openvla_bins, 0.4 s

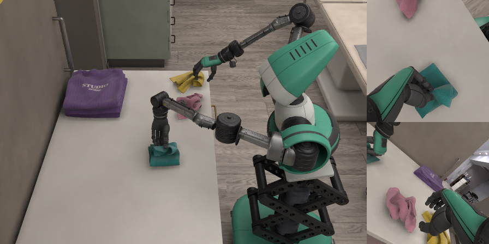R 97 -218 2037, -27 71 65, -96 -19 -20, 45, tips 15 17 125, 21 77 126, 4 77 125, -12 77 122, -27 80 109. L -79 106 1808, 7 99 -9, 8 -10 -99, 2, tips 13 -32 125, 21 -49 125, 2 -49 125, -13 -48 122, -28 -50 109. Base. Camera 2139, 1 -74 -67

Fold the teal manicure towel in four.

128 128 128 128 128 128 119 128 128 128 128 128 128 128 128 128 128 128 128 128 128 128 128 127 124 128 129 127 102 124 167 141 129 96 134 128 104 131 129 115 127 128 112 128 128 128 128
